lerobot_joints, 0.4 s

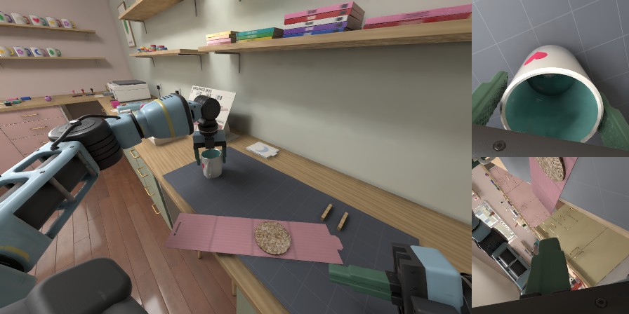R joints -40 127 62 126 -12 23 -153, 402 -41 962, -8 93 -36, -33 -37 -87, 0. L joints 130 47 -93 69 93 -94 61, 620 390 923, 1 1 -100, 64 -77 0, 89. Torso joints 339. Base. Camera 214 45 1262, 74 43 -52, 50 -87 0
{"right_j1.pos": -39.7, "right_j2.pos": 127.4, "right_j3.pos": 61.7, "right_j4.pos": 126.1, "right_j5.pos": -12.3, "right_j6.pos": 23.3, "right_j7.pos": -153.4, "right_grip.pos": 0, "left_j1.pos": 129.9, "left_j2.pos": 46.9, "left_j3.pos": -93.1, "left_j4.pos": 68.9, "left_j5.pos": 93.4, "left_j6.pos": -94.4, "left_j7.pos": 61.4, "left_grip.pos": 81, "t1.pos": 338.7, "forward.pos": 0.0, "left.pos": 0.0, "turn_left.pos": 0.0}

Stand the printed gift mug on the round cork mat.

{"right_j1.pos": -39.7, "right_j2.pos": 127.4, "right_j3.pos": 61.7, "right_j4.pos": 126.1, "right_j5.pos": -12.3, "right_j6.pos": 23.3, "right_j7.pos": -153.4, "right_grip.pos": 0, "left_j1.pos": 129.9, "left_j2.pos": 46.8, "left_j3.pos": -93.0, "left_j4.pos": 68.7, "left_j5.pos": 93.4, "left_j6.pos": -94.4, "left_j7.pos": 61.3, "left_grip.pos": 58, "t1.pos": 338.7, "forward.pos": 0.0, "left.pos": 0.0, "turn_left.pos": 0.0}
